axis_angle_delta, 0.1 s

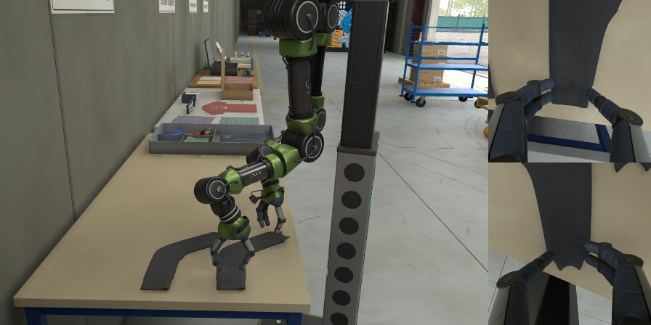R 134 153 870, 0 0 -100, 80 -60 0, 45, tips 0 -32 146, 12 31 147, -12 31 146. L 180 423 870, 6 2 -100, -95 -31 -7, 46, tips 0 32 146, 12 -31 146, -12 -31 147. Base. Camera -188 1463 1556, 29 -90 -32, -95 -31 2

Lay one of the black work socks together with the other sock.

right position: 0.0 0.0 -0.3; gripper: 4.6; thumb: 0.0 0.0 0.0; index: 0.0 -0.1 0.0; middle: 0.0 0.0 0.0
left position: 0.0 0.1 -0.3; gripper: 4.6; thumb: 0.0 0.0 0.0; index: 0.0 0.0 0.0; middle: 0.0 0.0 0.0
base: 0.0 0.0 0.0
